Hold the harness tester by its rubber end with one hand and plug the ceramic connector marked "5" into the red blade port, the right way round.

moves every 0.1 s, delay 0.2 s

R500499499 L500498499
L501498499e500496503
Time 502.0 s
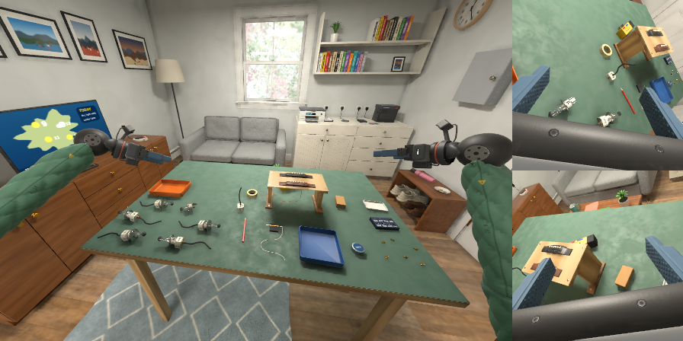C529 R620563392459540582591523534110e660644278 L414575404575551542564459435110e323600277

Le496486501
Le493479498
Le493478498
Le494478499
Le495479500
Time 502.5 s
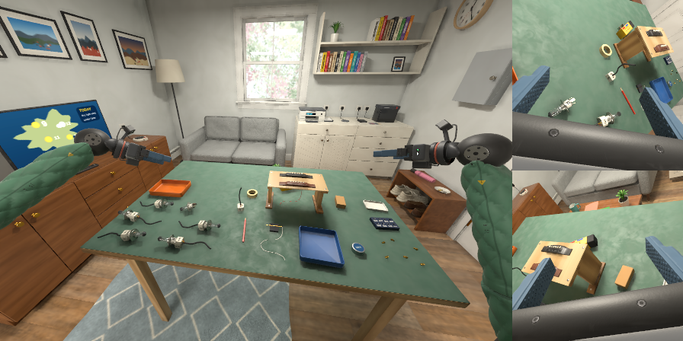C529 R620563392459541582591523534110e660644278 L414575404575551542564459435110e320592275

Le496482500
Le497482501
Le497483500
Le498485501
Le498485501
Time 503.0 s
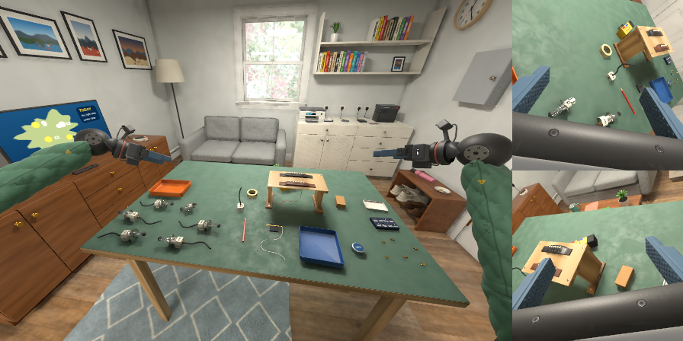C529 R620563392459541582591523534110e660644278 L414575404575551542564459435110e317580273

Le498485501
Le499487502
Le499486502
Le499485502
Le500487503
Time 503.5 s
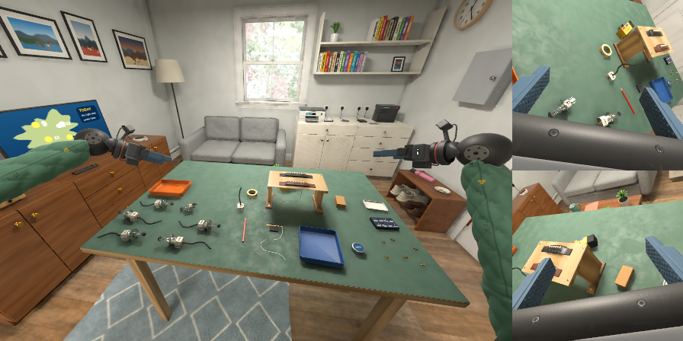C529 R620563392459541582591523534110e660644278 L414575404575551542564459435110e315572271

Le500488503
L500499499e500489502
Le501492504
hold
hold
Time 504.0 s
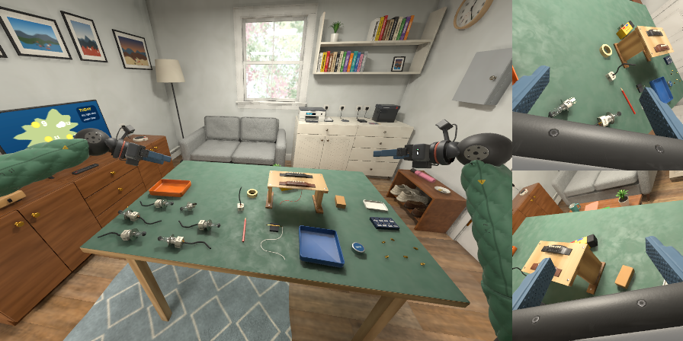C529 R620563392459541582591523534110e660644277 L414576404575551542564459435110e314565270

hold
hold
hold
Re509494495
Re520485486
Re527478480
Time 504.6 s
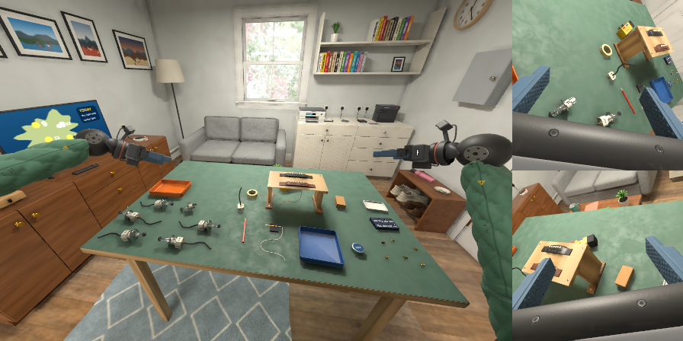C529 R620563392459541582591523534110e661643277 L414575404575551542564459435110e314565270

Re527475478
R501499498e526474479
Re525473480
Re524472481
R501498499e522471482
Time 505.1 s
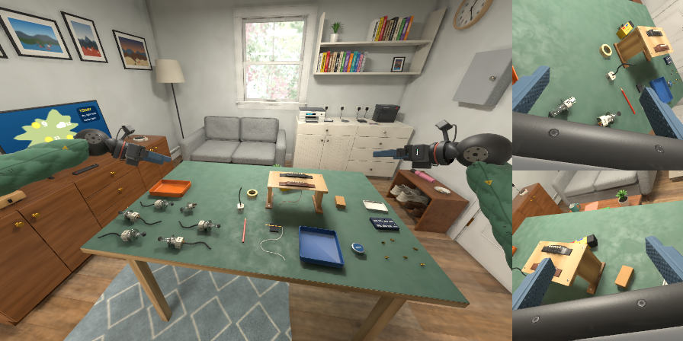C529 R620563392459541582591523534110e675630265 L414575404575551542564459435110e314565270

Re522468482
Re521467483
Re520466484
Re519464484
Re516466486
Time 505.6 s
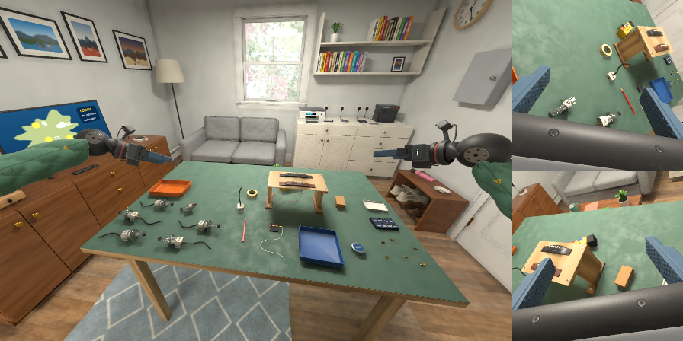C529 R620563392459541582591523534110e686614255 L414575404575551542564459435110e314565270

Re510476492
hold
hold
R493505510501494498460 L510504497500497501460
R485510521501488497460 L521510494500495503460
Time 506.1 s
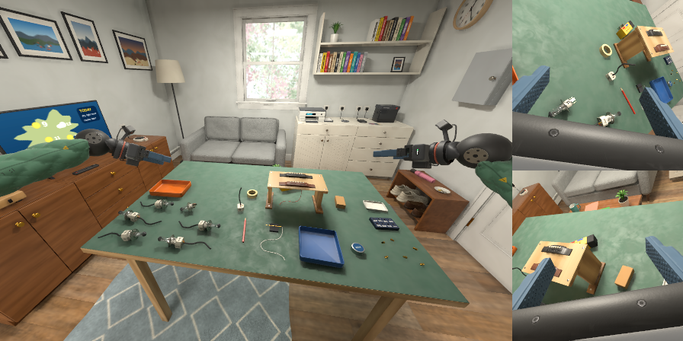C529 R620563393459541582591523534110e691605250 L414575405575551542564459435110e314565270

R482514528501485496460e498490531 L528514493500493504460
R482515530501485496479 L530515493500492504460e504495512
R480516532501483495500 L533516491500491505471e506496516
R477517534501482495500e475522555 L535517491500491506500e507498519
R476518535501481495500e473518556 L537520491500490506500e509501524
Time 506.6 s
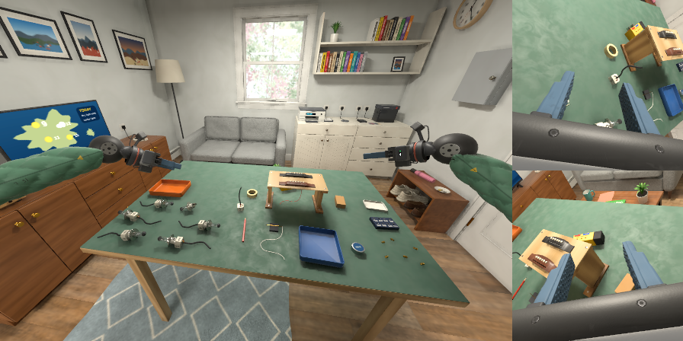C529 R611571407443543570581516556060e687605265 L428583402566556551574464444045e315563273

R476517535501481495500 L537519491500490505500
R477518534501481494500 L537519490500490505500
R477517534502481494500 L536518490500490505500
R478517534502481495500 L536519490500490506500
R477518535501481495500 L537519490500490506500e522511541
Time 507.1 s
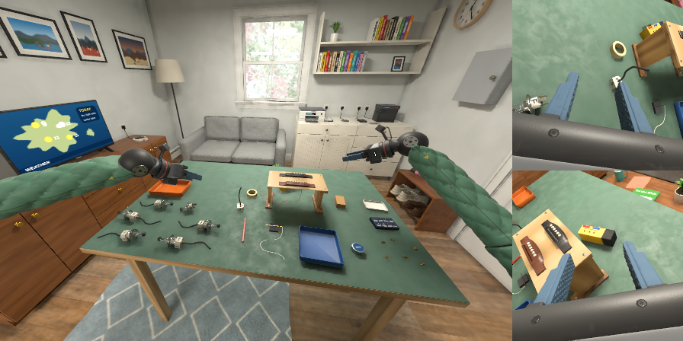C529 R600581425427549548558508581060e673613292 L447593397550562561586472458045e320564285

R478518535501482494500 L537519490500490505500e524510542
R478518535501481494500 L537519490500490505500e529512545
R479518533501482494500 L536519490500490506500e533514547
R479518532501482494500 L536518490500490506500e535514547
R479521528501482494500 L536519490500490505500e540514547
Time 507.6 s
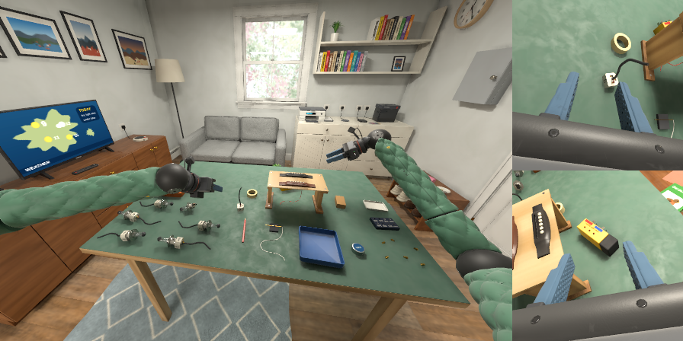C529 R588592444419555521527503596060e653612318 L466604392532566568595481474045e332570305

R479525525501481494500 L537520490500489505500
R480530519502482494500 L535522493499488506500
R480534512502482494500 L531524497499488507500
R480539504501482494500 L523524504500488507500e546514537
R480542496501483495500 L512523511500489507500
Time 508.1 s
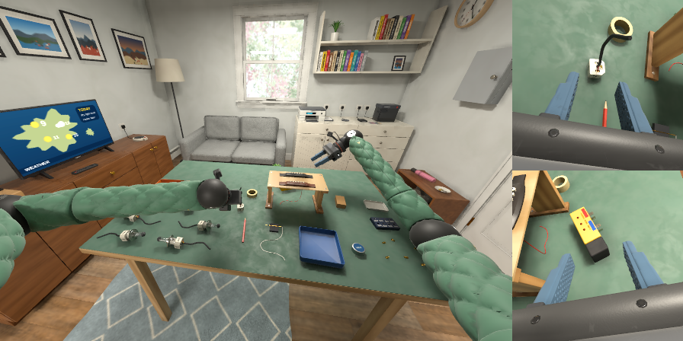C529 R578606455422563496494500600060e634606336 L484616389511569571599491494045e354578328

R484539492501486495500 L502520515500490506500
R486533492501488496500 L498517515500492505500
R491519495500493497500 L497510510500495502500
R495508496500497499500 L498503504500498501500
L499499500
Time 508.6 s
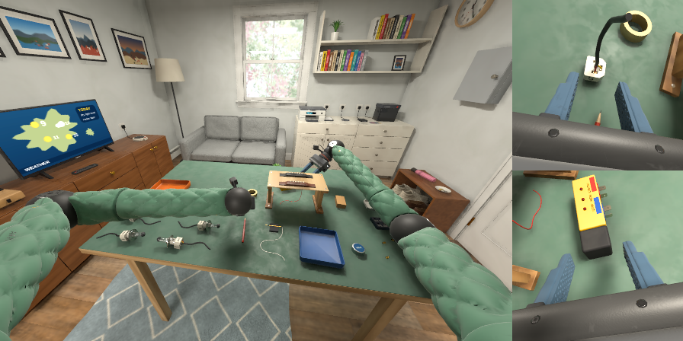C529 R570625453430568478470500596060e625607340 L487626395493569572600500510045e366582337

L499498499
R499498499
hold
R499498499
R498496498 L499497499
hold
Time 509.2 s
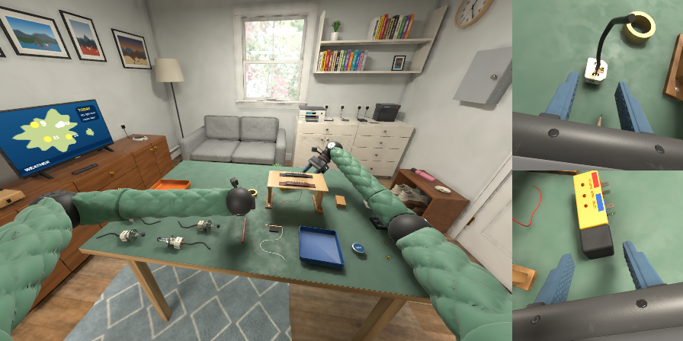C529 R570625453430568478470500595060e625607340 L487626396493569572600500510045e366582337

hold
hold
R492505497 L497506506
R484512495 L496513514
R480516493 L496517517
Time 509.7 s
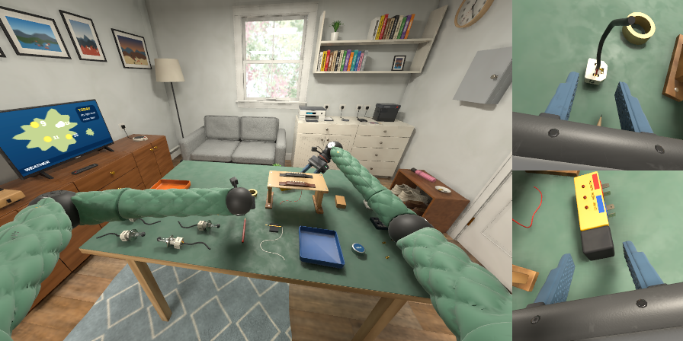C529 R570625453430568478470500595060e625608340 L487626396493569572600500510045e366582337

R483513494 L497515516e503506501
R487510495 L498512512
R489508495 L499508509
R494503497 L499504505
L499500501
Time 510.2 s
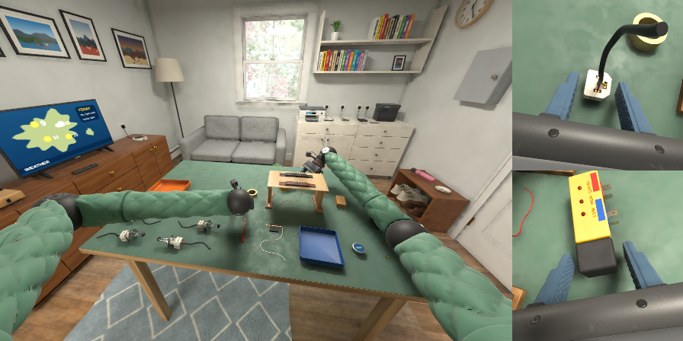C529 R561633450430568478470500595060e624613338 L485634404493570572600500510045e367585336

hold
hold
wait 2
R499498499500500500460 L499499499500500500460
R499498499500500500460 L499499499500500500460
R499498499500500500460 L499498499500500500460
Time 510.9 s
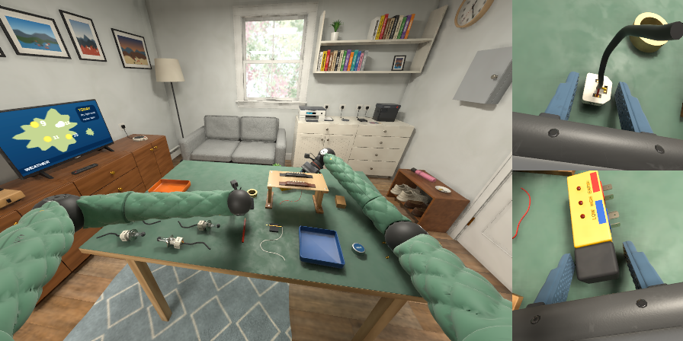C529 R561633450430568478470500595060e624613339 L485635405493569572600500510045e367585336

R500498499500500500460 L500498499500500500460
R500498499500500500490 L500498499500500500490
R499498498500500499490 L500499499500500500490
R499498498500500499490 L499499499500500500490
hold
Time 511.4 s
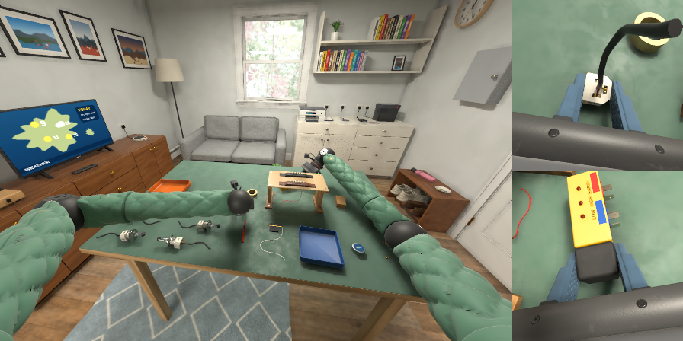C529 R561633450430568478470500595041e624613339 L485635405493570571600500510030e367585337

R500499499
hold
hold
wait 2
R499491499502500500500 L500484499500502498500
R499482499503499501500 L502469500499504496500
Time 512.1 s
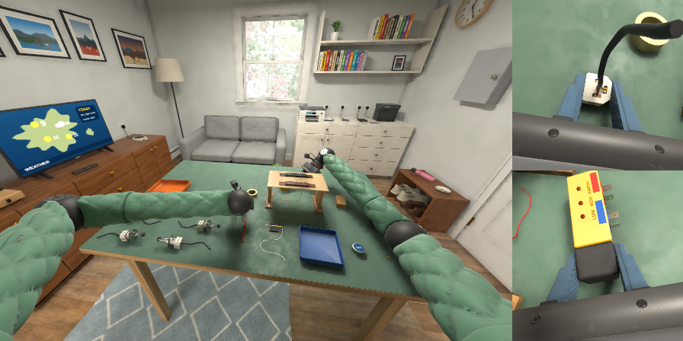C529 R561633450430568478470500595041e624613339 L485635405493570571600500510030e367585337

R499472499503498501500e492493507 L505456505498506494500e494481498
R499468499504498502500 L510455513497509491500e494481499
R498470501506497503500 L516462524496511489500e498487501
R499474503508495504500 L520476531495513488500e504497503
R497481505509494505500 L524483536494514487500e507502505
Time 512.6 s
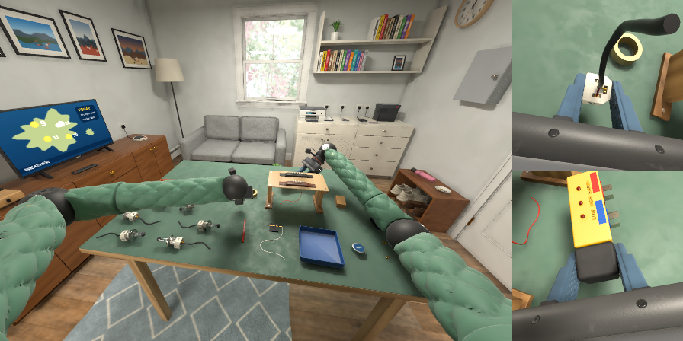C529 R561623450429568480468494594041e625611339 L488618409507572569600491500030e363577336

R497488505509495505500 L524487537495514487500e511505507
R497492505510495505500 L525489538495514487500e516506510
R498494505510494505500 L525488537495514487500
R498496505510494505500 L525488537495514486500
R498498505510495505500 L525488537495513486500
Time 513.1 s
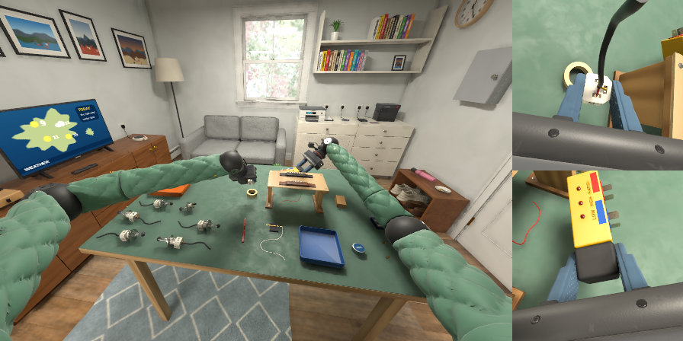C529 R560616453426565484460476588041e623609340 L501611427538574556592469479030e369577339

R497499505509495505500 L524489537496513487500
R497499505509495505500 L524488537496513487500
R497499506510495504500 L524488537495513487500
R498499506510495504500 L523488536495513487500
R498499504509495504500 L523488534495513487500
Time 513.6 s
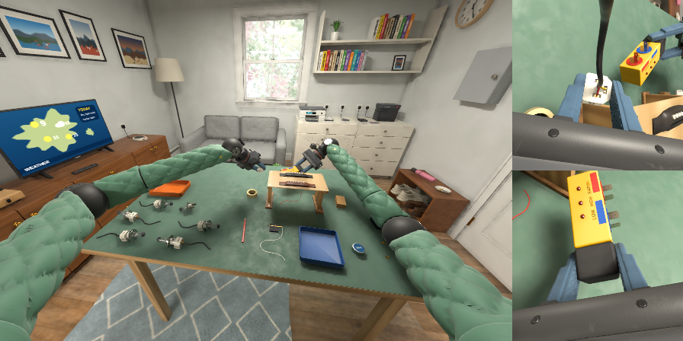C529 R559617456422561487455458579041e621611341 L514605447566566537575446462030e383583346

R498500503508495504500 L524489533495513487500
R498499503506496503500 L525492526496513487500
R497499503505497503500 L526499515496513488500
R498498502505498502500 L524508498496511489500
R498498501504498502500 L523514484497509491500
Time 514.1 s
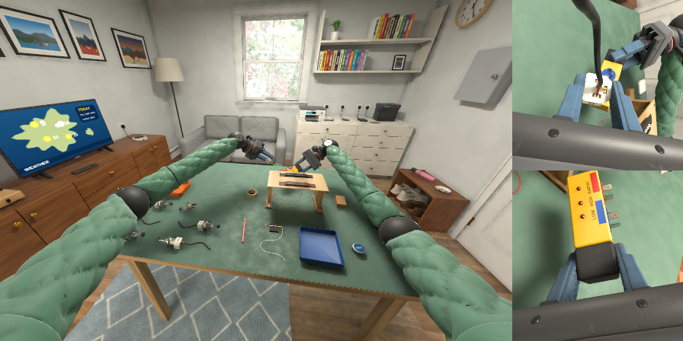C529 R558617459419557489452445568041e619611341 L526601463585551512550428453030e409591354

L517516479498506493500
R498497499 L512511482498504496500
L506505489499502498500
L502501495
hold
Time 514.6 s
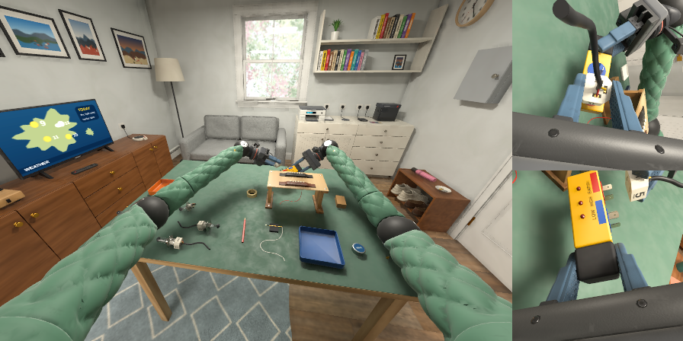C529 R557617460418556490451441564041e618611342 L536608457591540499535420451030e415601352

L499498499
hold
hold
hold
R499497498 L499497498
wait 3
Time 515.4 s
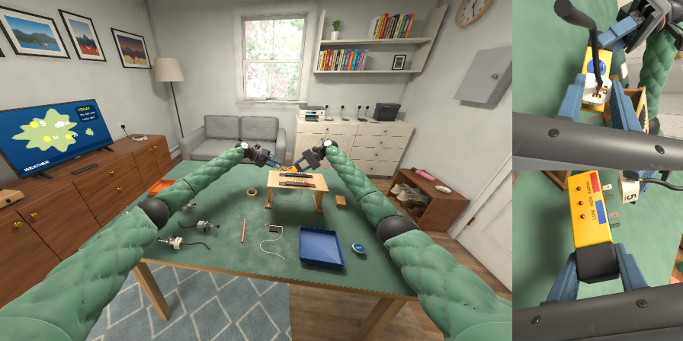C529 R557617460418556490451441564041e618611342 L536608457592540499535420451030e414601352

L500500499500501499500
L501502498500502499500
L502503497
L501501496
L501500496
L500500497
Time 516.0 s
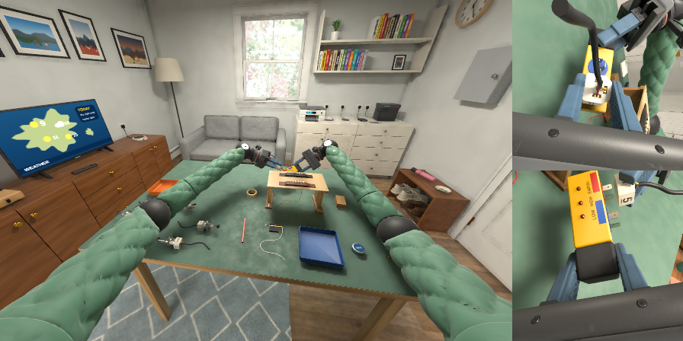C529 R557617460418556489451441564041e618611341 L537610456592540497533420451030e416602352

L500500497
R499498499 L501500496500500499500
L501500496500499499500
L501501496500499499500
L501500496
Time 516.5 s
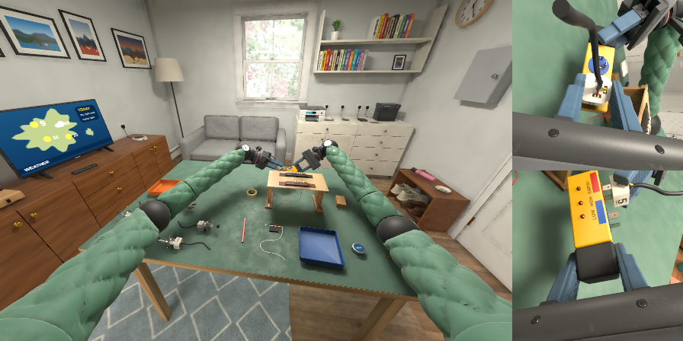C529 R557618460418556489451441564041e618611342 L538611455592539498533419451030e415603352

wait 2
L500499498
hold
L501500496500499499500
L502501495
L501501495501497498500
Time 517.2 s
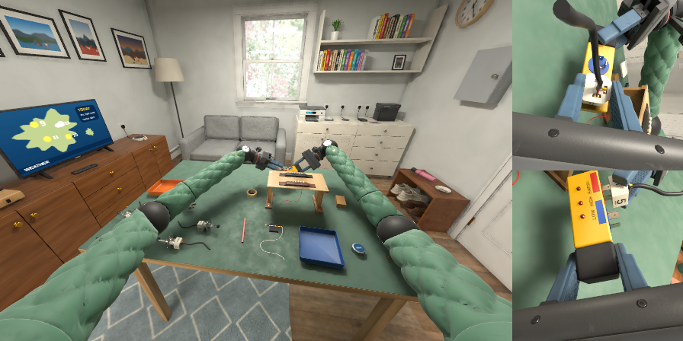C529 R557618460418557488450441564041e618611342 L538611454593538499533419451030e414604351

L501500495502497498500
L501501496503500502500
L502500496501505505500
L503501496497505501500
L502502496494502496500
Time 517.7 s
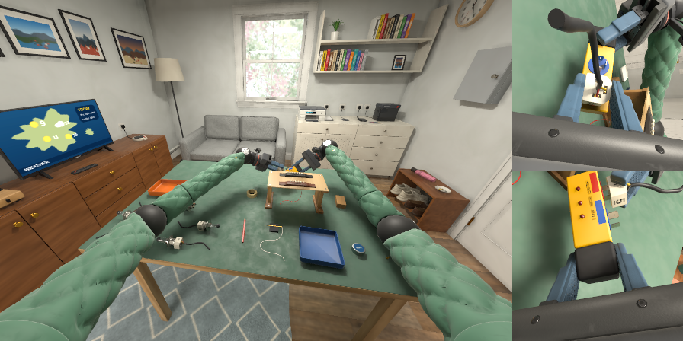C529 R557618459419557488449441563041e618611342 L539612454592539501534421449030e413605351

L501502496498496494500
L500499495505492496500
R498495500500502502500 L501499495506497502500
L502499496502506507500
L504500496496507504500
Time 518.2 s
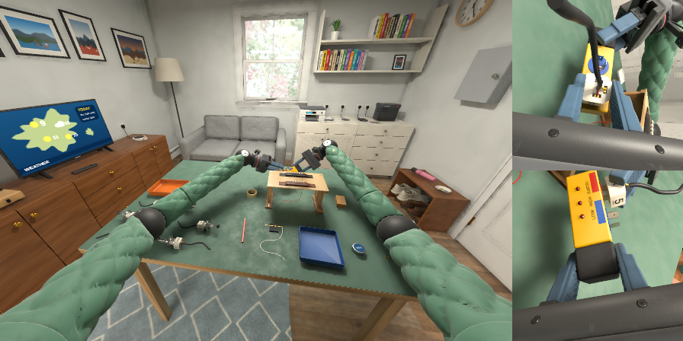C529 R557618459419558488449441562041e618610342 L539612453594535507533420450030e411608349

L503503496493503497500
R497496501 L500502495498496494500
L499500495505493496500
L501499495506498502500
L503499496502506507500
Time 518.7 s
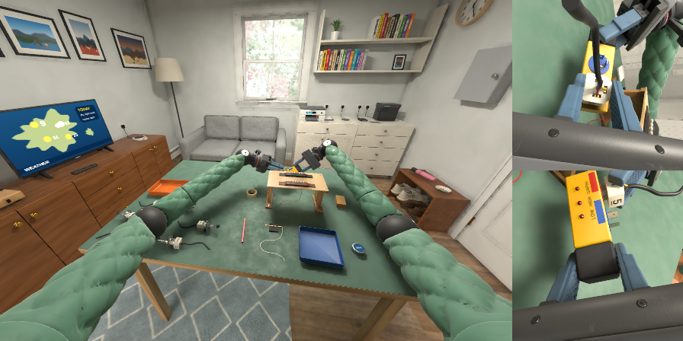C529 R557618459419558487448441562041e618610342 L539613453594533507532419452030e410609348

L504500496496507504500
L503503496493504497500
R497496501 L501503496498497494500
L500500496505493496500
L501498495505499503500
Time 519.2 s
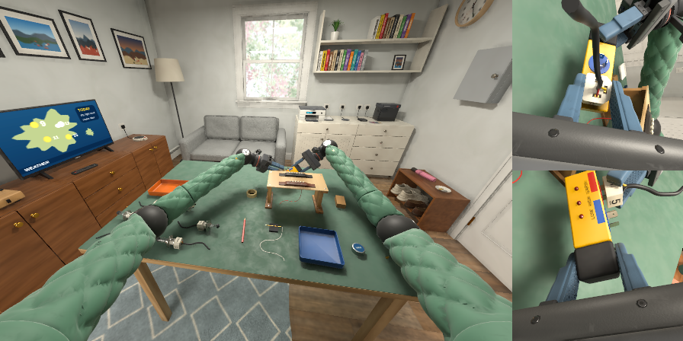C529 R557618459420558488448441562041e618610342 L539613453594534503531417453030e412609349

L503499495502506507500
L504501496496507503500
L503503496493504497500
R497495501 L501503496498498495500
L501500496505493497500
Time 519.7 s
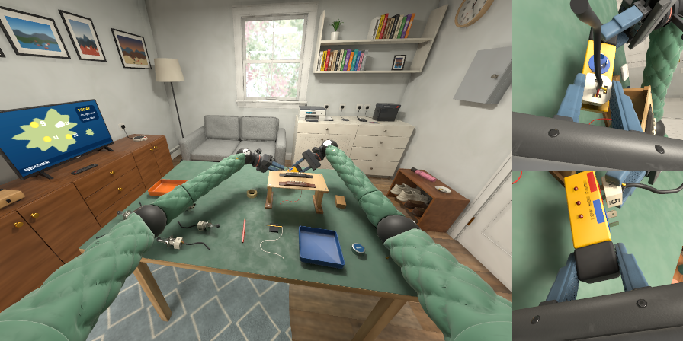C529 R557618460419558488448441562042e618610342 L539613452593536501532418452030e412607350

L501499495505498502500
R497493500 L502499496502506507500
L504501496497508504500
L504503496493504497500
R497496501 L502503496498497494500
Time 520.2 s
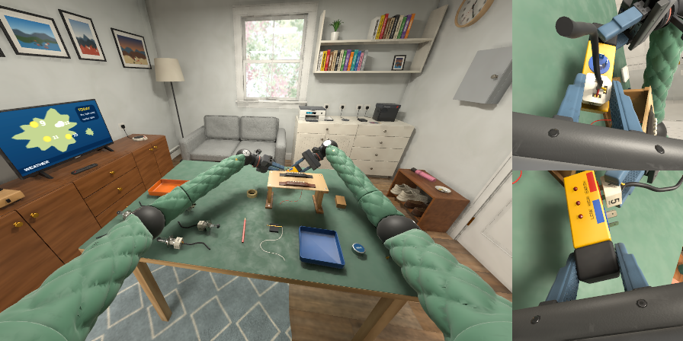C529 R558618460419557488449441563042e618611342 L539613452592538502534420450030e412606350

L501500496504493496500
L501499496505498503500
R497493500 L503499496502506507500
L504501496497508503500
R498495501 L504503496494504497500
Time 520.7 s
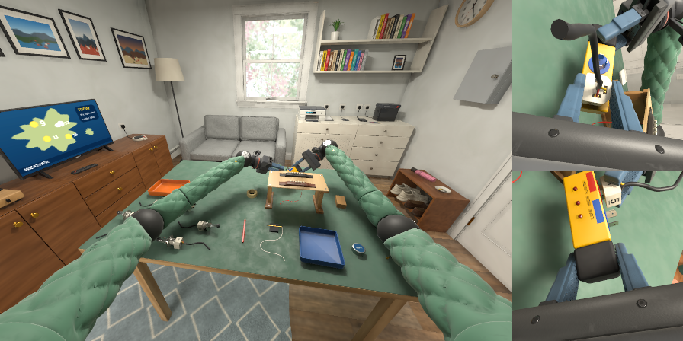C529 R558618459419558488449441562042e619611342 L539613452593537505534421450030e411607350

L502503496498497495500
L501500496504493497500
L501499496505498502500
L502500496502506507500
L504501496497507504500
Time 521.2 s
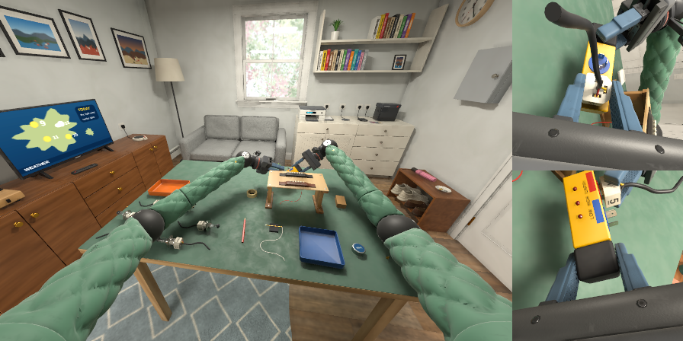C529 R558618459420558488448441562042e618610342 L539613452594534508533419451030e410609348

L504503496494504498500
L502503496498499496500
L501501496502496498500
L501500496503498500500
L502500496501502501500
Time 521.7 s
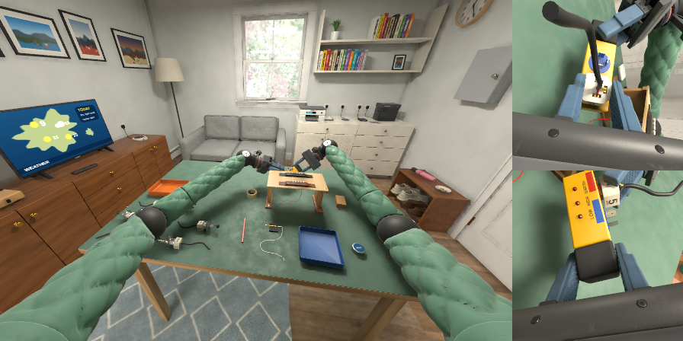C529 R558618459420558488448441562042e618610342 L540614452594534505532418452030e411609348

hold
hold
L502501496
hold
hold
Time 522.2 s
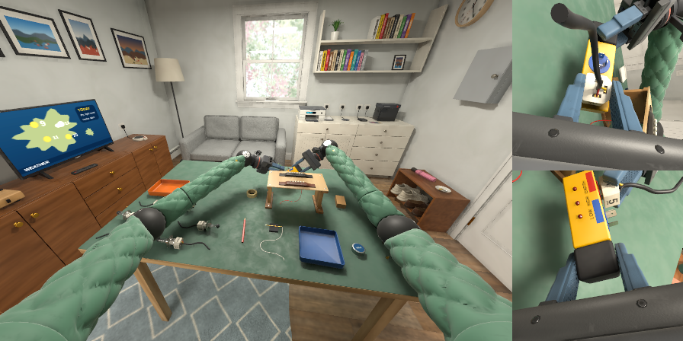C529 R558618459419558488448441562042e618610342 L540613452594535504533419451030e411608349

Le507491505
Le503481508
Le501476509
Le502476509
Le504478508
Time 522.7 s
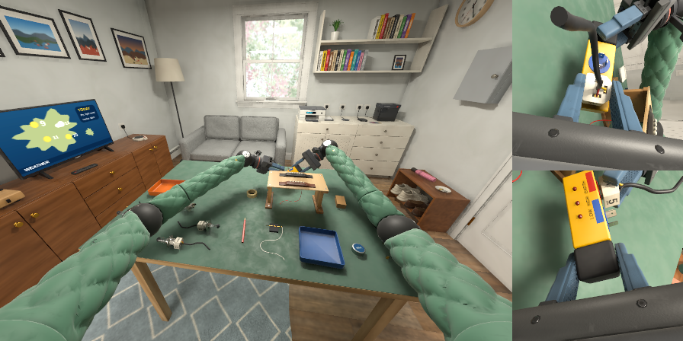C529 R558618459420558488448441562042e618610342 L540613452594535504532419451030e408601351

L502500496500501501500e506481507
hold
hold
hold
L502502496499502500500
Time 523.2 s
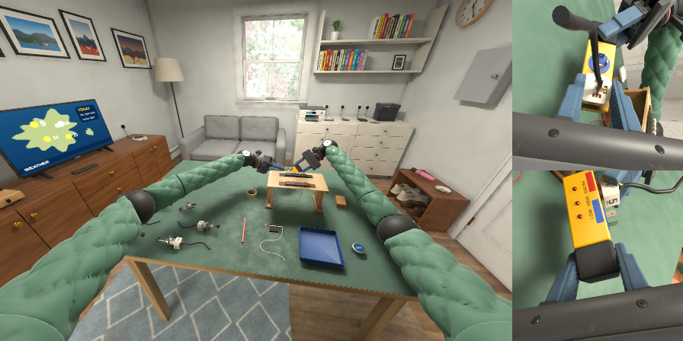C529 R558618459419558488448441562042e618610342 L540613452593535504533419451030e405593352

L502502496497503500500
L503502496497504500500
L503501496502503503500
L503501495506500504500
L502501495505495499500
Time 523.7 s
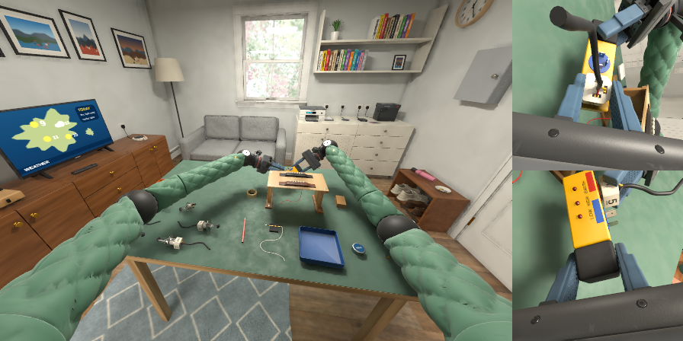C529 R558618459419558488448441562042e618610342 L540614452593536502532419452030e406592353

L501500496501494494500
L501501497496501496500
L503501497494507502500
L504501496500506506500
L503501495505501505500
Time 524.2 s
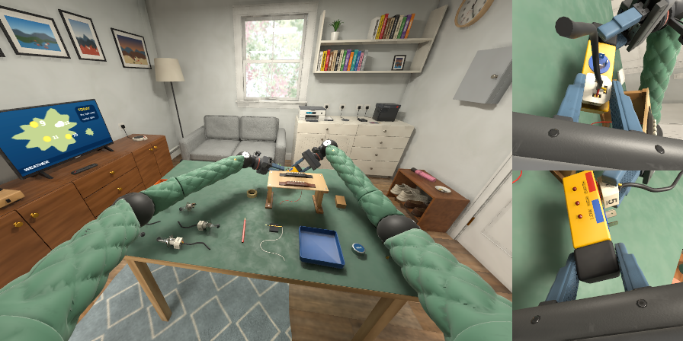C529 R558618460419558488448441563042e619610342 L540614452594534503532418453030e406594352

L502501495505495499500
L501500496501494494500
L501501497496501496500
L502502497494508501500
L504501496499507506500
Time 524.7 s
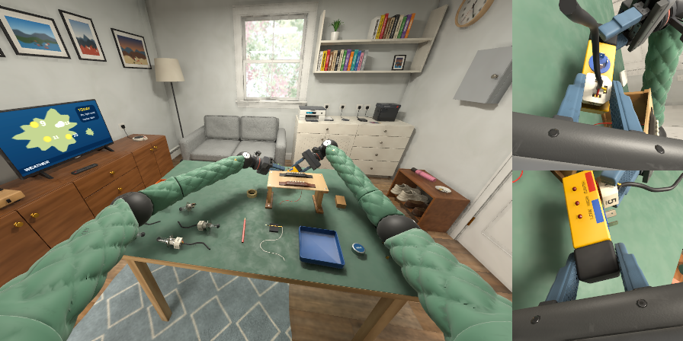C529 R558618460420558488448441562042e619610342 L540614451594533507532419452030e404595352

L504501495505501506500
L502500495505495499500
L500500496501494494500
L500501497496501496500
R497495501 L503501497494507501500
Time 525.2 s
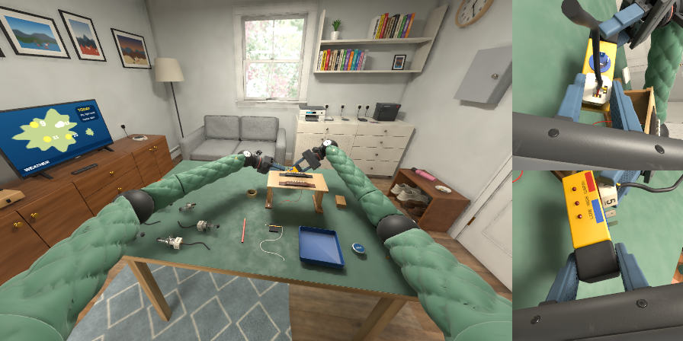C529 R558618459420558488448441562042e618610342 L540614451594534509534420450030e403594352

L505502496499506505500
L504501495504501505500
R496493500 L502500495505496499500
L501500496501495494500
L501502497496501496500
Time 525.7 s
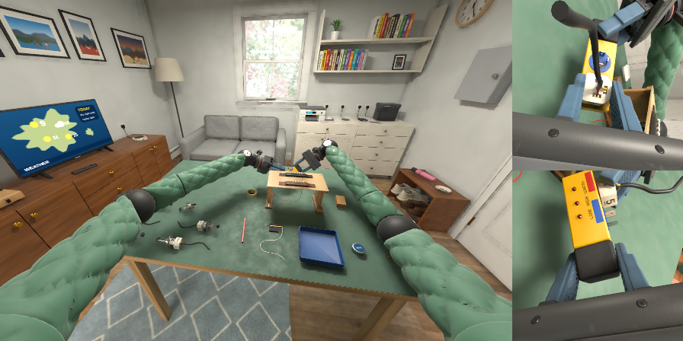C529 R558618459419558488448441562042e618610342 L540614451593536507535421450030e403593352

L503502497494507501500
L504501496499506505500
L504501495504502505500
L502500495505496499500
L502501495501494495500
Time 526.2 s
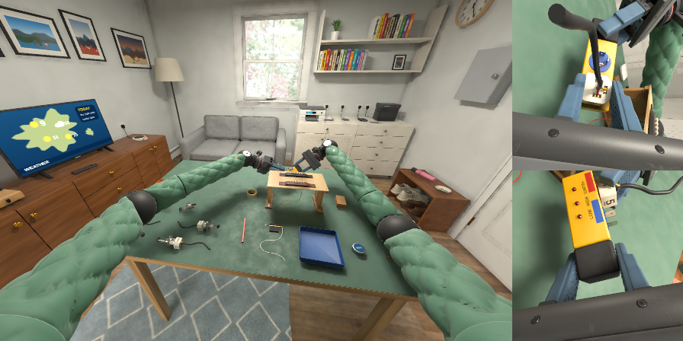C529 R558618459419558488449441562042e618610342 L540614451593537504534420450030e405592352

L501501497496501496500
L503501498494507501500
L504502496499506505500
L504501495504501505500
R496493500 L502500494505496499500
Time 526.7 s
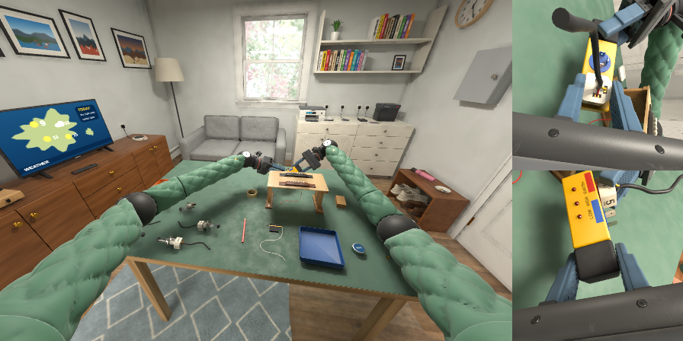C529 R558619459419558488449442563042e618610342 L540614451593536503533419451030e406593352

L501500496501495495500
L502502497496501496500
L503501498495506500500
R498495501 L504502496499505503500
L504501495502501504500
